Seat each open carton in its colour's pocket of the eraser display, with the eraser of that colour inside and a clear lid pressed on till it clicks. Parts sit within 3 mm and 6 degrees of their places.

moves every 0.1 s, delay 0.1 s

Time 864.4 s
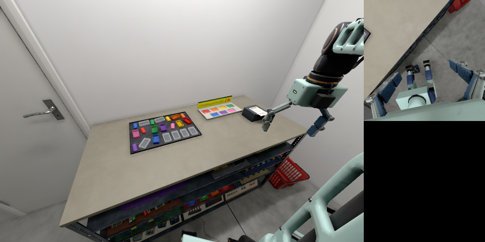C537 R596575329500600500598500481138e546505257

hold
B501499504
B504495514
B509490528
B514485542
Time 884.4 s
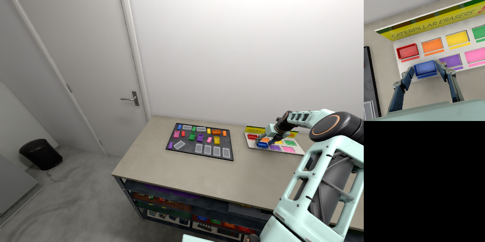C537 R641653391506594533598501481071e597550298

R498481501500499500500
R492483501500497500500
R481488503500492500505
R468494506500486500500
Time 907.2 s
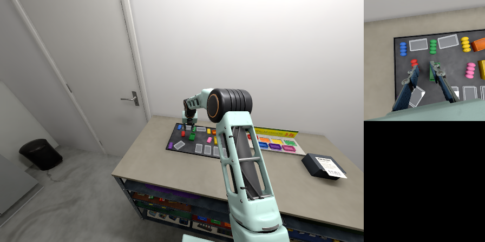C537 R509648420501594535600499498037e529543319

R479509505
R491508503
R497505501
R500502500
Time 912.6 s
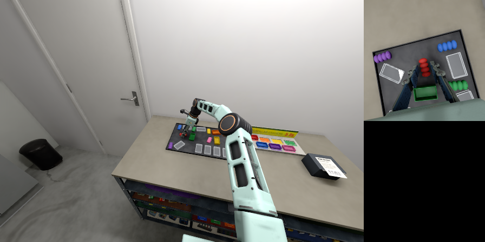C537 R504659420466594507519500598037e549572333

R500483500
R500479500
R500479500499502500500
R499482500500506500531
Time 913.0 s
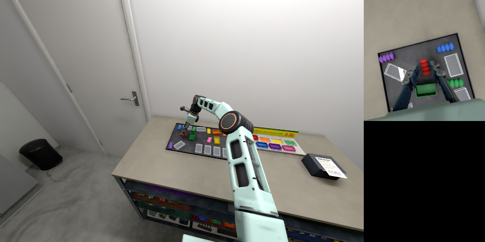C537 R505652421466594507520500598037e549568332

R499490500500513500500
R500495500500520500500
R499499500500527501500
R499500500500531501500e500474489
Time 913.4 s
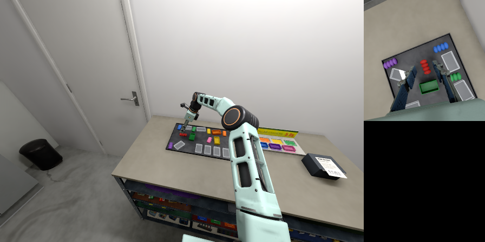C537 R504648421469594515542500591067e550558328

R499500500499533500500
R499500501499534500500
R498500501500535500500
R499500500500536500500
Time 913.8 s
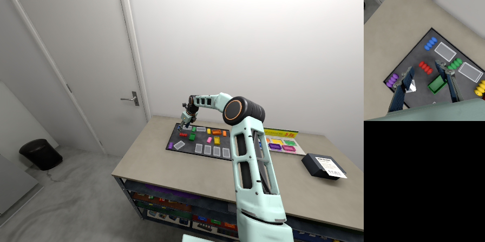C537 R504648421479594527581501559068e544549323

R499500500500535500500
R499501500500534500500
R499503500500532500500
R499506500499529500500
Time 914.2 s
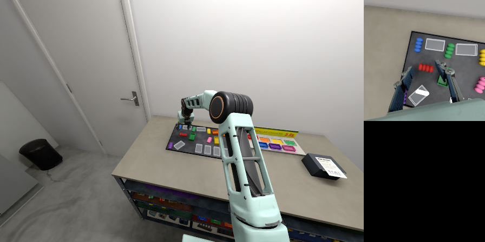C537 R503648421495594534599501512068e529545321

R499508500499522500500
R499508500500515500500
R500506500500509499500
R500504500
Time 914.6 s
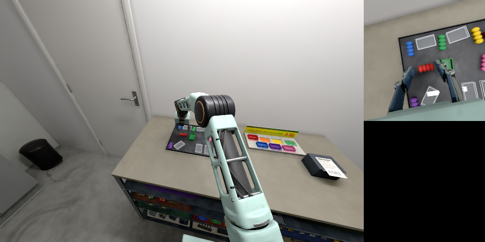C537 R503651421505594534598501482068e521547321

R500503500
hold
hold
R500507501
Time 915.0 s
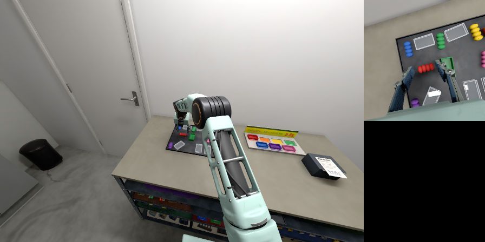C537 R503652421507594533598500481068e521548321

R501514501
R501517501
R500514500
R500509500
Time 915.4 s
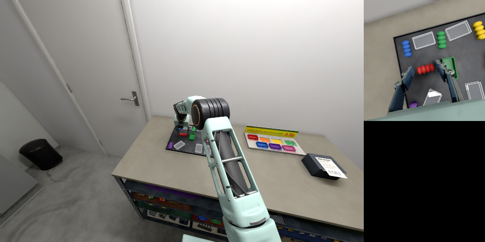C537 R503658421507594533598500481068e520551323

R500505500501500500485
hold
R500501500
hold
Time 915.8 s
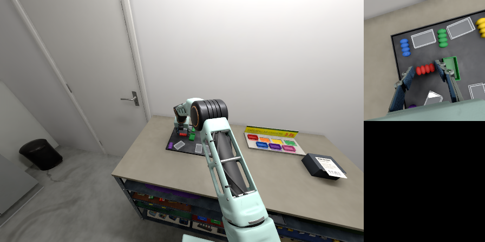C537 R503660421507594534598500481058e520551323

hold
hold
R500500500
R500496500
R501491500
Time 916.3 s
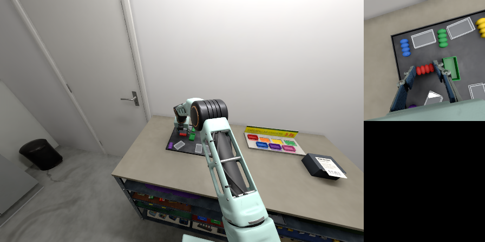C537 R503659421507594534598500481056e520551323

R501485500
R504481500
R513479499
R526480498
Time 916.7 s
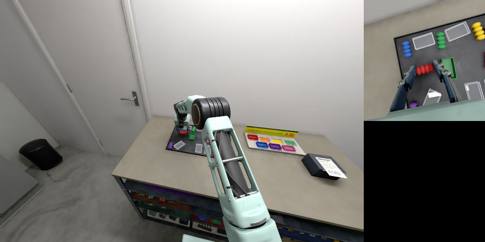C537 R505653421507594534598500481056e522547321

R541484497
R555489496
R564494495499500501500
R568498494
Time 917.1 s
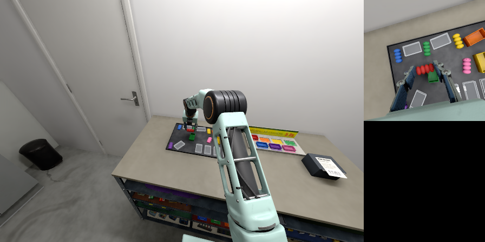C537 R524647420506594534598500481056e535540318

R569500495
R569501495
R568501495
R568500495
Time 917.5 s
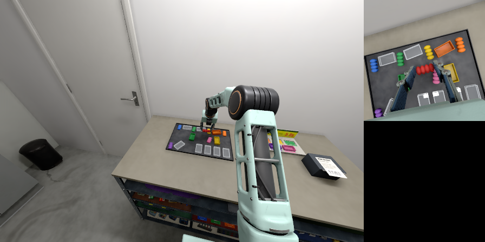C537 R554647417505594533598501481056e551539316

R570500495e541505494
R571500495e541508493
R569501495e538512494
R568500495
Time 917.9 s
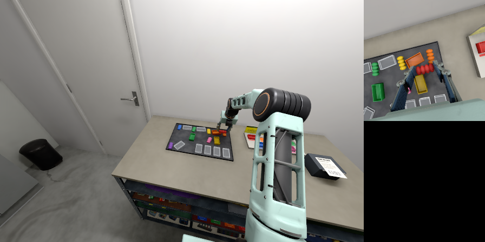C537 R584647415505594533598501481056e569543313

R569500494
R569500495
R566502496
R562504496
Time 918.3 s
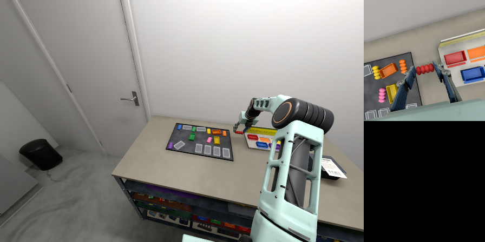C537 R614647413505594533598501481056e583552312

R550506496
R536507497
R519507499
R509507500
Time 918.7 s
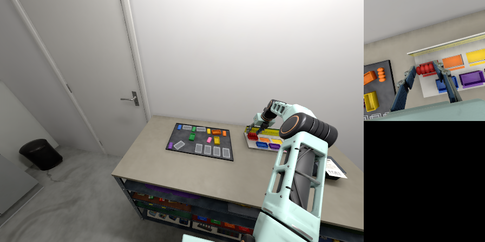C537 R633649411505594533598501481056e590561312

R502506500
R500505500
hold
hold
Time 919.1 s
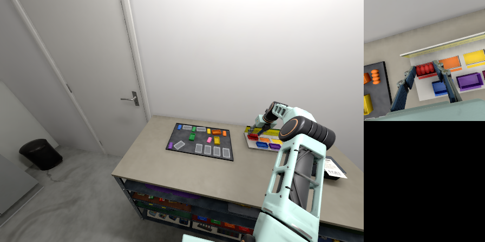C537 R634652411506594533598501481056e591563312

hold
R500500499
R500502498
R500502499
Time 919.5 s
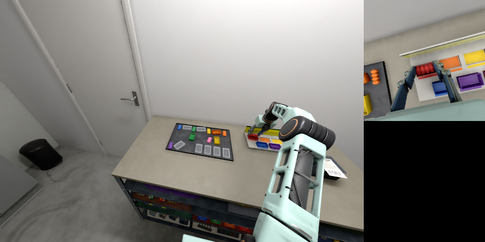C537 R634652411506594533598501481056e591562312

R500502500
hold
R500501500500500500510
R500500500500500500505
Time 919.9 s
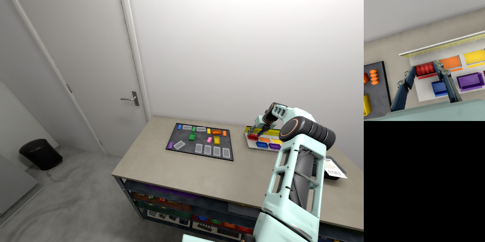C537 R634653411506594533598501481056e591562312

hold
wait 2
R500498500
R499495500
R497491500
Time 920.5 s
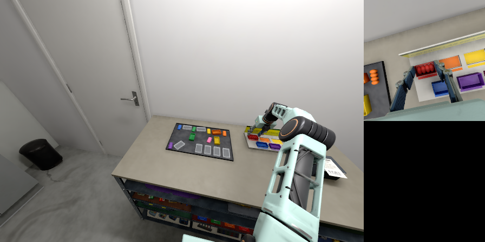C537 R634652411506594533598501481061e591562312

R492489501500500500476
R480489504501500500500
R468490507502500499500
R453494510502500499500
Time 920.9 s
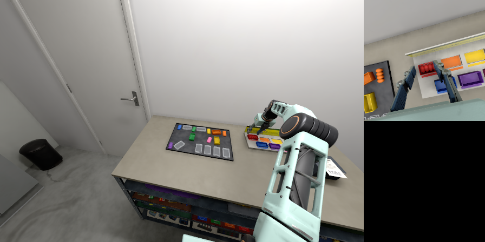C537 R628648412506594535598501481046e587555311

R443497512502500500500
R436499513502500500500
R436499513502500499500
R433500514503500499500
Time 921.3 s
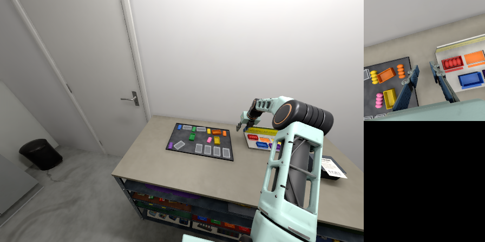C537 R603646417507592538598500481037e573546313

R434501514503501500500
R434500514503501500500
R436500513502500499500
R436500513502500499500
